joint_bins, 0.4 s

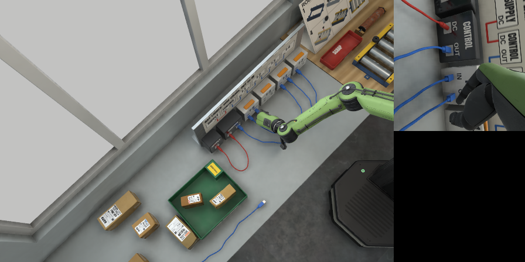R joints -11 53 71 -72 50, 255 -692 78, -56 -36 -75, 52 -85 2, 8, tips 15 30 124, 15 64 126, 7 43 74, -10 40 66. Torso joints 815. Base. Camera 745 -315 1621, -13 -34 -93, -72 68 -15

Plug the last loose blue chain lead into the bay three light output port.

156 114 116 74 134 22 128 128 128 128 128 128 128 128 128 128 128 128 128 128 128 128
